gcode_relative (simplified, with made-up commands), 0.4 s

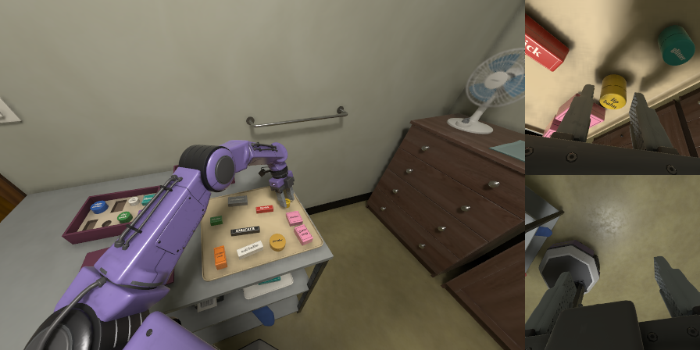R 486 -470 304, 0 0 -100, 0 -100 0, 94. L 623 137 38, -13 -35 -93, 94 -34 0, 43. Base. Camera 128 34 596, 70 31 -65, 40 -92 0

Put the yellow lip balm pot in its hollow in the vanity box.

T2 G91 G1 X0.0 Y0.0 Z-0.3 A0.0 B0.0 C0.0 S22.8
